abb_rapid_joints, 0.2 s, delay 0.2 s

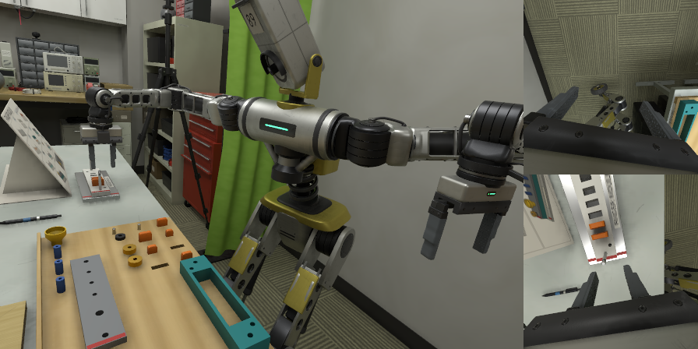R joints 66 94 -65 101 -89 90 -68, 341 -504 124, 0 0 -100, -97 25 0, 46. L joints 81 128 -64 133 -73 99 -113, 169 450 206, 0 0 -100, 86 -51 0, 110. Torso joints 311. Base. Camera 743 480 441, -74 -60 -30, -65 75 11
T_ROB_R: MoveAbsJ [65.6,93.5,-65.5,100.5,-88.7,90.0,-68.2], vmax, fine, tool0;
T_ROB_R: g_MoveTo 45.7;
T_ROB_L: MoveAbsJ [80.5,127.8,-63.8,132.6,-73.0,99.4,-112.8], vmax, fine, tool0;
T_ROB_L: g_MoveTo 110.0;
Set_torso [311.2];
Set_base [0.0,0.0,0.0];

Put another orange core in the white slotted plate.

T_ROB_R: MoveAbsJ [64.0,85.9,-64.2,113.5,-91.5,90.8,-48.3], vmax, fine, tool0;
Set_base [-0.1,0.0,0.0];
